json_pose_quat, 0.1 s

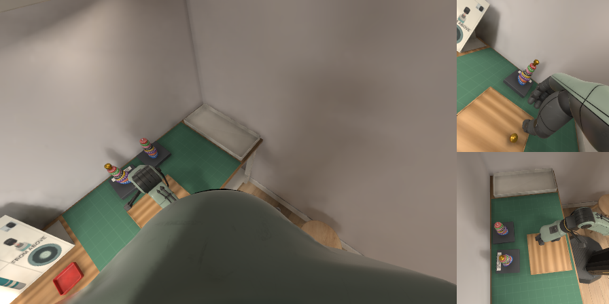R 407 317 234, 0 0 -100, 71 71 0, 38, tips 19 28 149, 30 85 150, 8 85 150, -13 49 79. Base. Camera 99 -9 944, 53 -7 -84, -13 -99 0
{"arm": {"position": [0.407, 0.317, 0.234], "rotation": [0.001, 0.383, 0.924, -0.001], "gripper": 0.038, "thumb": [0.019, 0.028, 0.149], "index": [0.030, 0.085, 0.150], "middle": [0.008, 0.085, 0.150], "ring": [-0.013, 0.049, 0.079]}, "base": [0.000, 0.000, 0.000]}

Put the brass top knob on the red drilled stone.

{"arm": {"position": [0.407, 0.317, 0.210], "thumb": [0.019, 0.028, 0.148], "index": [0.031, 0.085, 0.150]}}
